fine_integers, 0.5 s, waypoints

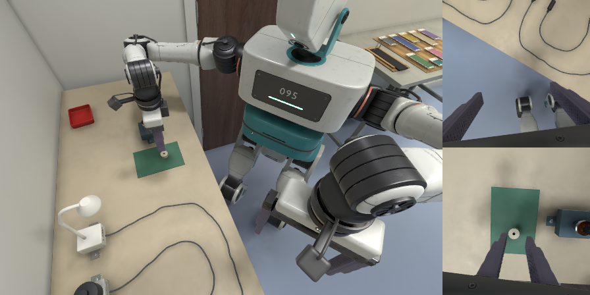R 348 -314 73, 1 0 -100, -68 -73 -1, 36. L 485 151 215, 0 0 -100, 0 -100 0, 128. Base. Camera 658 76 654, -54 -29 -79, -51 86 4
34775,-31408,7307,-29159,11509,-108,3550,48525,15148,21516,-31411,-7,4,12800,0,0,0

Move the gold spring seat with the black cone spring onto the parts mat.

30838,-39989,11721,-27114,15737,-41,3550,48512,15141,21527,-31412,-6,0,12800,-4,0,-6
